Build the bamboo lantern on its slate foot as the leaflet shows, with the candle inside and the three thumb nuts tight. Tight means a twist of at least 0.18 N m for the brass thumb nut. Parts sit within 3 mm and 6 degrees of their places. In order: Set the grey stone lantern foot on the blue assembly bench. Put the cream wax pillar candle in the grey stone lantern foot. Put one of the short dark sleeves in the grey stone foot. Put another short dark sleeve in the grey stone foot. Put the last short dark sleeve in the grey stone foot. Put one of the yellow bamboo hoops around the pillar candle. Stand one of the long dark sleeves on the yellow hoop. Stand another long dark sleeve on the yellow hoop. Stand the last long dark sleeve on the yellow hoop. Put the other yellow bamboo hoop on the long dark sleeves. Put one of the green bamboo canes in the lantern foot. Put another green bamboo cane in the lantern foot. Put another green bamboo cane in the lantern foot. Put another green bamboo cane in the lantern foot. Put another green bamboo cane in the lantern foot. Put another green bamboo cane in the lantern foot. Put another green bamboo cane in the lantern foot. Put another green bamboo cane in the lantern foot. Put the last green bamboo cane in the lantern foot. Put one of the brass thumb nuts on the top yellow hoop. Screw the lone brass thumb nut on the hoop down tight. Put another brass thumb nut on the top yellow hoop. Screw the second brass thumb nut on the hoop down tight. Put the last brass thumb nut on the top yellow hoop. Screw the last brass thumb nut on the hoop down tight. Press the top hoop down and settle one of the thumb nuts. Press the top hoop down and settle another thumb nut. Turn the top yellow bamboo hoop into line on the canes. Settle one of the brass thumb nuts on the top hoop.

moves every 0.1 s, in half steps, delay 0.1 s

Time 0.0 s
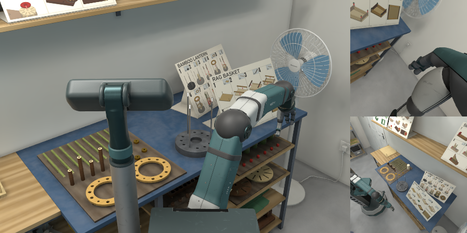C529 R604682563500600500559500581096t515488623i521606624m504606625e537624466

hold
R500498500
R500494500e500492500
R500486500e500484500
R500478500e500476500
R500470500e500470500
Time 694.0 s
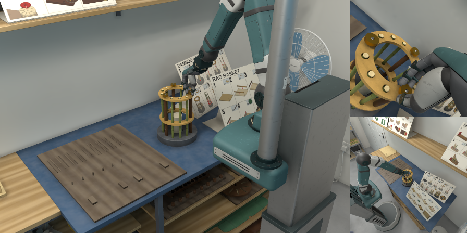C529 R512664612501600501448500585015t512530624i524557624m508563625e558544541

R504504504493522514500t508535484i497488495
R504504504493522514500
R504504502493522514500
R504504502495522514500
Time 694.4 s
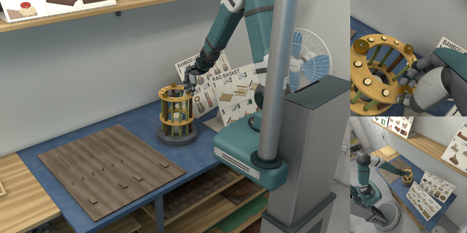C529 R512664612491599497462500592015t513530624i524557624m508563625e559544541

R504506502495520514500
R504506500495518512500
R502506500496512508500
R502506500t508536483
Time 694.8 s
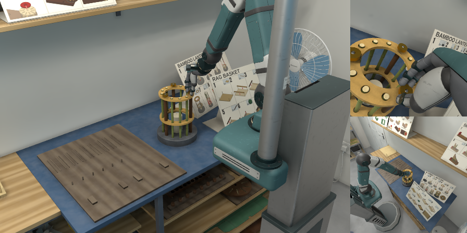C529 R512664612481598496475499597015t513530624i524557624m508563625e559544541

hold
R502506500498502500500
hold
Rt506527490i498490496m498484494
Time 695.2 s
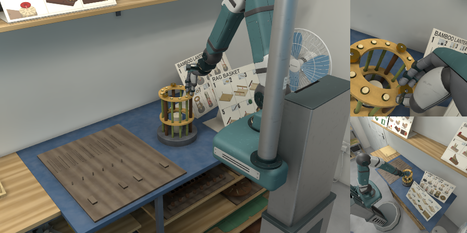C529 R512664612480598496476499597015t514530624i524557625m508563624e559544541

R500504500t502510498i499497499m499494499
R500500500t500499500i500501500m500501500
R500498498t500497500i500503500m501503500
R500496498t500496499i500505500m501505500
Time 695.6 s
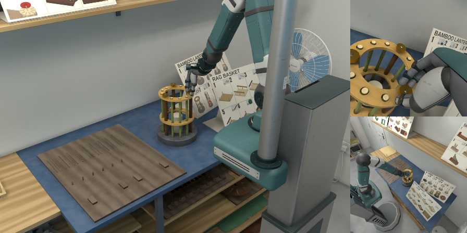C529 R512664612480598495476500597019t514528625i524559625m507564625e559544541

R500494498t501493499i500511500m500509500
R500494500t501495500i500513500m499508500
R500496500t501498500i500508500m499502500
Ri500502500
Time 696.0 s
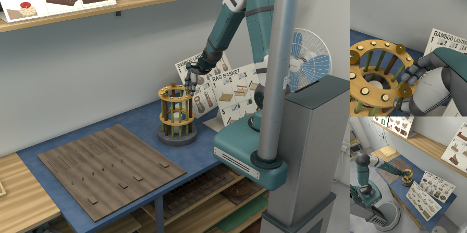C529 R512663612480598495476500597035t514522624i524571625m507573625e560543540

hold
hold
R500500500502496498500
R500500500504492494500m499500501
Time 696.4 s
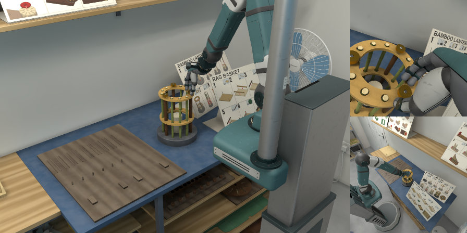C529 R512663612480598495476500597033t515523624i524571625m507571625e560543540

R500500500504486490500
R498500500505480486500
R498500500507476484500
R498500500507474484500
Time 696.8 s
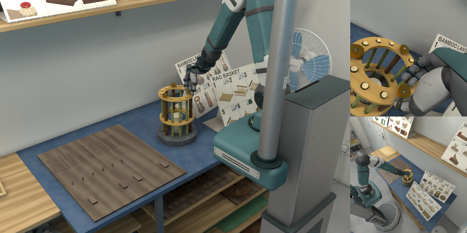C529 R512663612489599497464499593033t515523624i524571625m506571626e559543540

R498500498507474484500
R498500498509472482500
R498502498509472484500
R498504498509474484500
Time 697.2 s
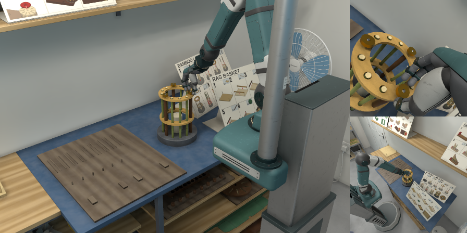C529 R512663612502600502446499584033t515523624i524571625m506571626e559543540

R498506498507478486500
R498506498508482490500
R496506498506486494500
R498504498504490496500
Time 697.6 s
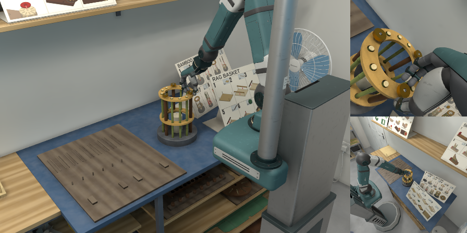C529 R512664612510599509434500575033t515523624i524571625m506571626e558544540

R498502498
hold
R500500500500500500500
Rt500504501i500496501m500494500
hold
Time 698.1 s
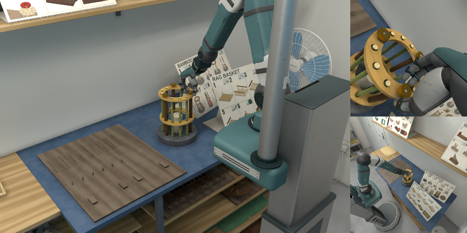C529 R512665612511599511431500573033t515523624i524571625m506571626e558544540

Ri500496500m500494499
Rt500505500i500493500m500494500
Rt500506500m500495500
Rt500503500i500494500m501500500
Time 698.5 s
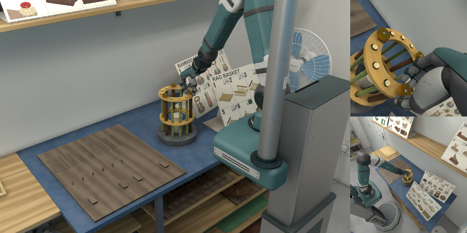C529 R512665612511599511431500573023t515527625i524566626m506564625e558544540

Rt500501499i500493499m500501499
Rt500503499i500497499m500498499
Rt501518495i498493497m499490497
Rt503529490i497488495m499485494
